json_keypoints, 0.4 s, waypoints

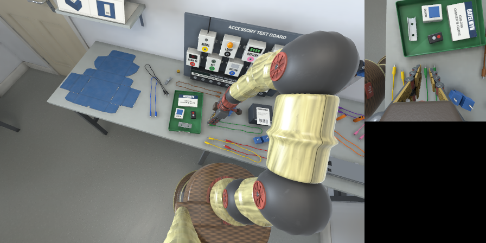R 450 39 78, 3 19 -98, 99 -17 0, 22. Base. Camera 37 195 907, 43 2 -90, 5 -100 0
{"arm": {"points": [446.4, 16.5, 195.8, 429.2, 42.7, 78.0, 471.1, 35.5, 77.9]}, "base": [0.0, 0.0, 0.000]}

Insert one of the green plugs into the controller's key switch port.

{"arm": {"points": [445.5, -5.0, 147.2, 428.0, 20.8, 29.4, 470.1, 14.8, 29.5]}}
